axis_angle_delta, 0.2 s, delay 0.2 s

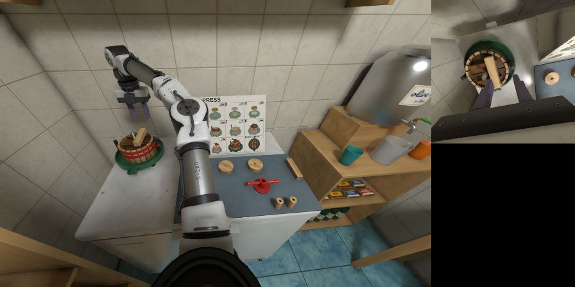R 846 232 232, 0 0 -100, -4 -100 0, 42. Base. Head -8 41. Camera 253 -11 552, 75 -11 -65, -14 -99 0

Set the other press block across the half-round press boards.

position: -3.1 -10.6 -0.4; rotation: -0.26 0.92 -0.30 0.2
